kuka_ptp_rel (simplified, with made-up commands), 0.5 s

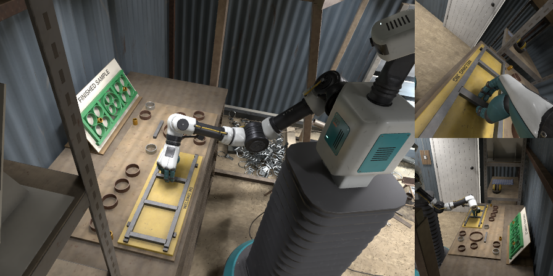R joints 35 8 73 44 -92 -65, 556 -188 47, 2 4 -100, 35 93 4, 17, tips 15 29 125, 23 61 126, 6 62 126, -10 43 56, -22 42 51. Torso joints 442. Base. Camera 602 598 959, -16 -73 -66, -99 14 9

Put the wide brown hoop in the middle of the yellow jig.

PTP_REL {A1 0.90, A2 0.37, A3 4.61, A4 0.60, A5 -4.10, A6 3.69}
GRIP(23.3)
SET_thumb({thumb_x -0.1, thumb_y 1.0, thumb_z -0.5})
SET_index({index_x -0.1, index_y 1.9, index_z 0.1})
SET_middle({middle_x 0.0, middle_y 1.5, middle_z 0.1})
SET_ring({ring_x 0.3, ring_y -1.9, ring_z 5.1})
SET_little({little_x -0.3, little_y -1.2, little_z 5.3})
